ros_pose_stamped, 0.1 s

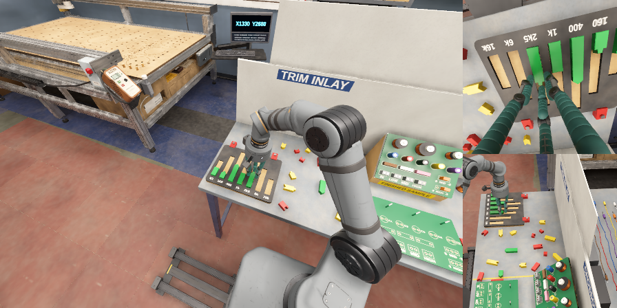R 457 257 25, -1 1 -100, -50 87 1, 27. Base. Camera 12 196 680, 60 23 -77, 35 -94 0
pose: {position: {x: 0.4574, y: 0.2569, z: 0.0250}, orientation: {x: 0.259, y: -0.966, z: -0.005, w: 0.001}}
gripper: {position: 0.0267}
base: {forward: 0.0000, left: 0.0000, turn_left: 0.000}

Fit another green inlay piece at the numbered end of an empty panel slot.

pose: {position: {x: 0.4565, y: 0.2566, z: 0.0240}, orientation: {x: 0.255, y: -0.967, z: -0.005, w: 0.001}}
gripper: {position: 0.0369}
base: {forward: 0.0000, left: -0.0003, turn_left: 0.000}
